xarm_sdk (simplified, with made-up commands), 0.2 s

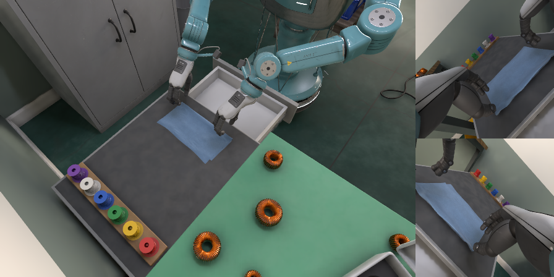R 738 -56 661, 10 1 -99, 99 13 10, 34, tips 15 22 124, 21 71 125, 4 71 126. L 739 140 675, 10 -2 -100, -98 15 -10, 33, tips 15 -23 124, 21 -71 125, 5 -72 125. Base. Camera 1110 399 1358, -38 -34 -86, -65 76 -2
right.set_servo_cartesian([737.6, -56.3, 660.8, 174.1, 0.1, 97.5])
right.set_gripper_position(298)
right.move_thumb(15.1, 22.4, 124.3)
right.move_index(21.0, 71.0, 125.2)
right.move_middle(4.0, 71.1, 125.7)
left.set_servo_cartesian([738.5, 140.4, 675.5, -174.3, -0.4, -98.5])
left.set_gripper_position(295)
left.move_thumb(14.9, -23.1, 123.9)
left.move_index(21.4, -71.2, 125.0)
left.move_middle(4.6, -71.6, 125.0)
base.move(0.0, 0.0, 0.0)

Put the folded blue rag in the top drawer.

right.set_gripper_position(299)
right.move_thumb(15.2, 22.7, 124.3)
left.set_servo_cartesian([744.4, 142.2, 662.3, -174.0, -0.1, -98.5])
left.set_gripper_position(294)
left.move_thumb(15.0, -22.8, 124.0)
left.move_index(21.1, -71.5, 124.9)
base.move(-0.1, 0.0, 0.0)
